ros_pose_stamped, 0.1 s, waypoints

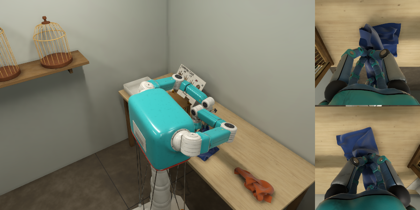R 325 74 159, 1 0 -100, 61 79 1, 3, tips 0 -3 123, 6 0 123, 0 13 121, -13 0 123. L 436 114 162, 0 1 -100, 79 -62 -1, 5, tips 0 8 122, 9 0 121, 0 -10 123, -10 0 123. Base. Camera -453 -963 1353, 34 73 -59, 90 -44 -2
right_pose: {position: {x: 0.3246, y: 0.0741, z: 0.1590}, orientation: {x: 0.322, y: 0.947, z: 0.002, w: 0.006}}
right_gripper: {position: 0.0035}
right_thumb: {thumb_x: 0.0000, thumb_y: -0.0034, thumb_z: 0.1234}
right_index: {index_x: 0.0062, index_y: 0.0000, index_z: 0.1227}
right_middle: {middle_x: 0.0000, middle_y: 0.0135, middle_z: 0.1208}
right_ring: {ring_x: -0.0131, ring_y: 0.0000, ring_z: 0.1231}
left_pose: {position: {x: 0.4360, y: 0.1142, z: 0.1616}, orientation: {x: -0.899, y: -0.438, z: 0.000, w: 0.005}}
left_gripper: {position: 0.0045}
left_thumb: {thumb_x: 0.0000, thumb_y: 0.0081, thumb_z: 0.1217}
left_index: {index_x: 0.0086, index_y: 0.0000, index_z: 0.1210}
left_middle: {middle_x: 0.0000, middle_y: -0.0098, middle_z: 0.1229}
left_ring: {ring_x: -0.0100, ring_y: 0.0000, ring_z: 0.1235}
base: {forward: 0.0000, left: 0.0000, turn_left: 0.000}

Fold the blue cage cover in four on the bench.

right_pose: {position: {x: 0.3245, y: 0.0726, z: 0.1580}, orientation: {x: 0.322, y: 0.947, z: 0.003, w: 0.002}}
right_gripper: {position: 0.0001}
right_thumb: {thumb_x: 0.0000, thumb_y: 0.0194, thumb_z: 0.1052}
right_index: {index_x: -0.0236, index_y: 0.0000, index_z: 0.0974}
right_middle: {middle_x: 0.0000, middle_y: -0.0124, middle_z: 0.1032}
right_ring: {ring_x: 0.0185, ring_y: 0.0000, ring_z: 0.0989}
left_pose: {position: {x: 0.4366, y: 0.1123, z: 0.1612}, orientation: {x: -0.899, y: -0.439, z: -0.001, w: 0.006}}
left_gripper: {position: 0.0000}
left_thumb: {thumb_x: 0.0000, thumb_y: -0.0119, thumb_z: 0.1076}
left_index: {index_x: -0.0167, index_y: 0.0000, index_z: 0.1015}
left_middle: {middle_x: 0.0000, middle_y: 0.0203, middle_z: 0.0991}
left_ring: {ring_x: 0.0221, ring_y: 0.0000, ring_z: 0.0981}
base: {forward: -0.0002, left: 0.0001, turn_left: -0.001}
